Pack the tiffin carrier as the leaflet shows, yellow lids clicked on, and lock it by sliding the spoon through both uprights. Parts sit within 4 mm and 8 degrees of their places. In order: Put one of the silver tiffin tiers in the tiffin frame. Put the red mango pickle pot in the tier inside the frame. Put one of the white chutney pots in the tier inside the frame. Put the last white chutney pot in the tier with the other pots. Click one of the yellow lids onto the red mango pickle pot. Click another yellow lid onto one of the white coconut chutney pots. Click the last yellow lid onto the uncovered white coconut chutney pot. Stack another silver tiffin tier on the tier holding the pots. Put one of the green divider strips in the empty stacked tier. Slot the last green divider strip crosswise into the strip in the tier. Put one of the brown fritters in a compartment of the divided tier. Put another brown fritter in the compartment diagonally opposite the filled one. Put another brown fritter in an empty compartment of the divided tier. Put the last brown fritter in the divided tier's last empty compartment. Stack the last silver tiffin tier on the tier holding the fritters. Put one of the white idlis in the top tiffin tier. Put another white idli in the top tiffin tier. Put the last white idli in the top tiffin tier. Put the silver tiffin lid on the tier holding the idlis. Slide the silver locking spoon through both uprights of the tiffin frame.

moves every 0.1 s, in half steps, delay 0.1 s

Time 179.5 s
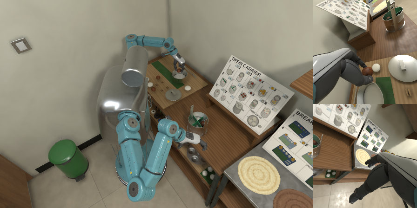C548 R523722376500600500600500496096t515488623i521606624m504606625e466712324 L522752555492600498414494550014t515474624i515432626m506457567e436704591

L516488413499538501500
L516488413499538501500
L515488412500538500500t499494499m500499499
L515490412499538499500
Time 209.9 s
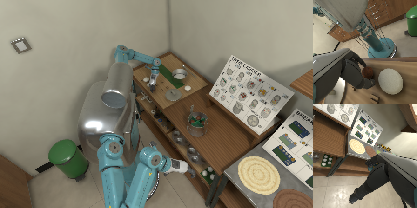C548 R506722343500600500600500497096t515488623i521606624m504606625e448712291 L468791550499600503521497598031t515485624i515421626m507457574e419706558

Lt500487500i500512500
Lt499489500i500513500
Lt500499499i501503499
Lt500497498i501505498m500500498
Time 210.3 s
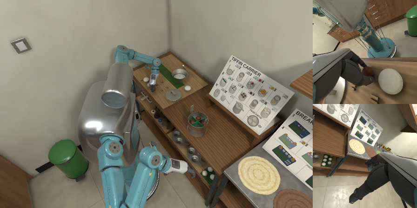C548 R506722343500600500600500497096t515488623i521606624m504606625e448712291 L468791550499600503521497598018t515476625i515430626m507457574e419706558

L500494500t501496498m500500497
L500484500t501491499i500508499m500500497
L505468493m500500497
L514450480500496500500
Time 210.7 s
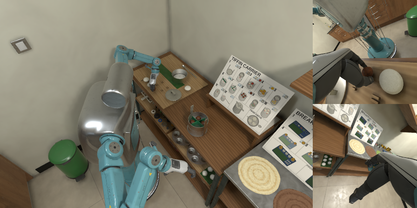C548 R506722343500600500600500497096t515488623i521606624m504606625e448712291 L468789550499600503520497598017t515476624i515431625m507457571e418706558

L525438462500490500500m500500497
L539436444500482500500
L548440431500474500500e500502500
L553446424500470500500m500499498e508508500
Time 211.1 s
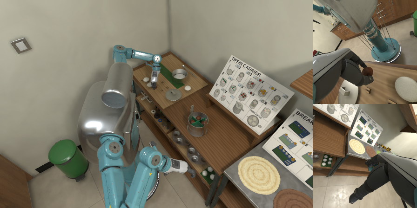C548 R506722343500600500600500497096t515488623i521606624m504606625e448712291 L473777542499600503513497599015t515475625i515432626m507457568e415704557

L554452422499468499500
L556458421497466500500
L557458420497464500500
L556462421497462500500
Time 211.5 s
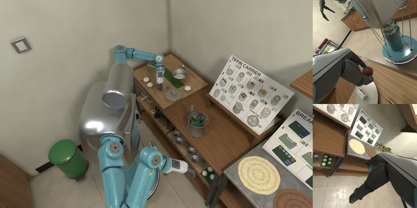C548 R506722343500600500600500497096t515488623i521606624m504606625e449713291 L485766526499600503490497599015t515474625i515432626m507456566e418705558

L554466422499462499500
L553468424500462500500
L554470425499462499500
L552472427499462499500
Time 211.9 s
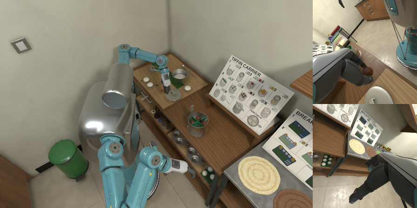C548 R506722343500600500600500497096t515488623i521606624m504606625e449713291 L496759509497600503463496593015t515474625i515432626m507456566e427704559

L552472427499462499500
L552472427499462499500
L554472425499464499500e588494491
L553474424499464499500e596486482
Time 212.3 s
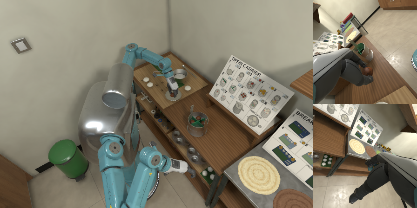C548 R506722343500600500600500497096t515488623i521606624m504606625e449713291 L507753493497600502439497579015t516474625i515432626m507456566e441704559

L553474424499462499500e599486473
L555476424500462500500
L559476418500462500500
L559476416499462499500
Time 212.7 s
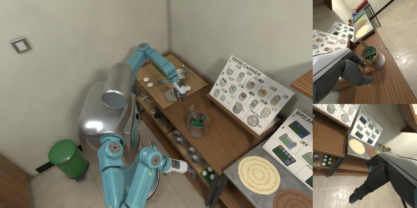C548 R506722343500600500600500497096t515488623i521606624m504606625e449713291 L519747477497600501421497561015t516474625i515432626m507456566e463702553

L559476416499464499500
L560478414499466499500
L560484414499468499500
L557490417500472500500e573480408
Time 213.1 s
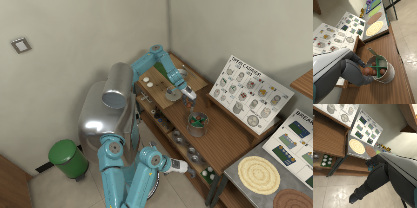C548 R506722343500600500600500497096t515488623i521606624m504606625e449713291 L532742458497600500407497538015t516474625i515432626m507456566e486698537

L547500432500478500500
L533512452500484497500t499494498
L520518474
L508510491500496500500
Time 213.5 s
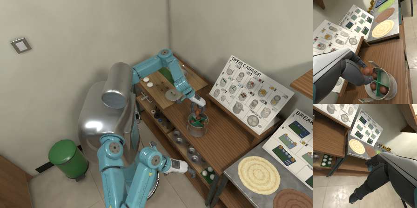C548 R506722343500600500600500497096t515488623i521606624m504606625e448712291 L542742444497600500402497522015t515474625i515432626m507456566e499696520

hold
L499500501
hold
hold
L500526500
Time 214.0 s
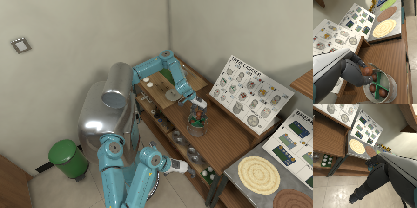C548 R506722343500600500600500497096t515488623i521606624m504606625e448712291 L543743442497600500402497520015t514474624i515432626m507456566e500696519

L501552499
L501572499499502499500
L501580499e500538500
L500584500e500538497
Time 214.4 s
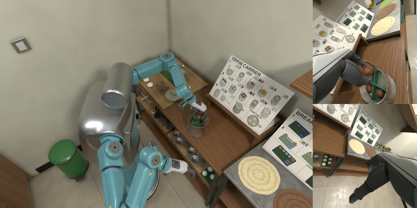C548 R506722343500600500600500497096t515488623i521606624m504606625e448712291 L543752442497600499402497520015t514474624i515432626m507456566e500701519

L500580500t501494499i501507498e500540497
L500568500e500536497
L500550500
L500534500
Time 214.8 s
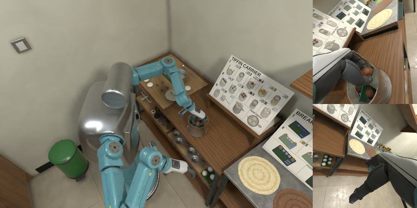C548 R506722343500600500600500497096t515488623i521606624m504606625e448712291 L543769442497600499402498521015t514474624i515433625m507456566e500709518

L500526500
L501522501
L500518503
L501518504
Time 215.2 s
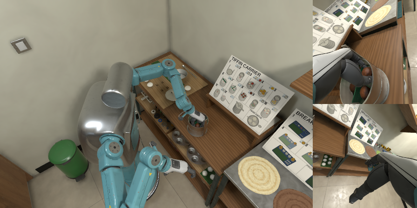C548 R506722343500600500600500497096t515488623i521606624m504606625e448712291 L543775442498600499402498521015t515474624i515433625m507456566e500713518

L501518504
hold
hold
hold
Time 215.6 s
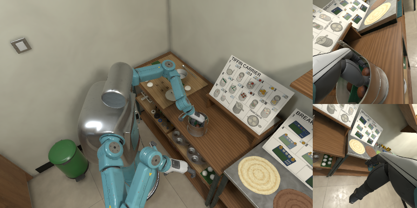C548 R506722343500600500600500497096t515488623i521606624m504606625e448712291 L543779443498600499402498521015t515474624i515433625m507456566e500715518

L500500500t501496499i500504499
Lt500498500i500501500
Lt500501500i500499500
Lt500501500i500499500
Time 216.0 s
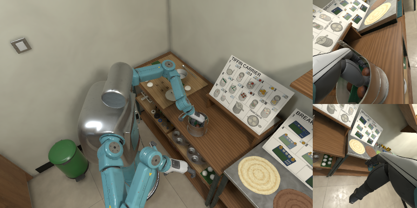C548 R506722343500600500600500497096t515488623i521606624m504606625e448712291 L543779443498600499402498521016t515475624i515432625m507456566e500715518

Lt500502500i500498500
hold
hold
hold
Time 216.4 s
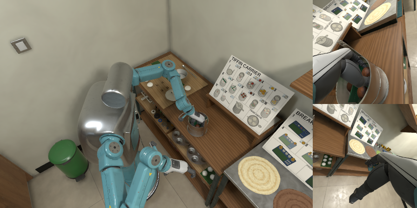C548 R506722343500600500600500497096t515488623i521606624m504606625e448712291 L543779443498600499402498521019t514477624i515430626m507456566e500715518

L500498500
L500494500
L500488500
L500480500
